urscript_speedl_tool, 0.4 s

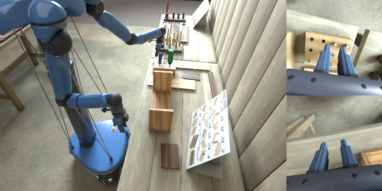R -120 872 634, 11 99 -3, 17 1 98, 30. L 118 908 1482, -13 99 2, 12 0 99, 20. Base. Camera 993, 0 69 72, 100 1 0

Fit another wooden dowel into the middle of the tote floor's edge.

speedl(in_tool([0.000, 0.000, 0.000, 0.00, 0.00, 0.00]), a=5) # right
rq_move(174) # right
speedl(in_tool([-0.011, 0.003, 0.060, -0.01, 0.03, 0.02]), a=5) # left
rq_move(200) # left
set_base([0.000, 0.000, 0.000])
